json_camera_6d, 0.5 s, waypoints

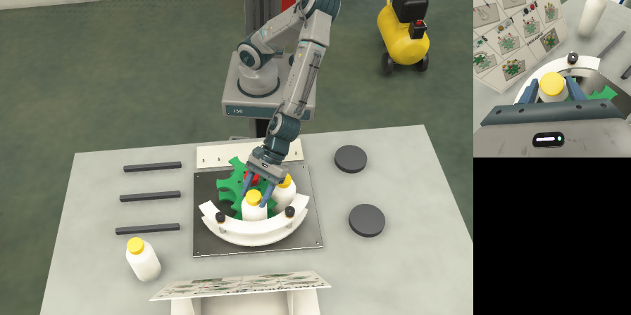R 49 116 1289, -38 89 24, -79 -45 41, 56. Base. Camera 1259, -7 -61 -79
{"arm": {"position": [0.049, 0.116, 1.289], "rotation": [-0.475, 0.034, -0.879, -0.794, -0.447, 0.412], "gripper": 0.056}, "base": [0.000, 0.000, 0.000]}

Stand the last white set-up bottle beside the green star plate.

{"arm": {"position": [0.044, 0.098, 1.264], "rotation": [-0.475, 0.034, -0.879, -0.794, -0.446, 0.412], "gripper": 0.086}, "base": [0.000, 0.000, 0.000]}
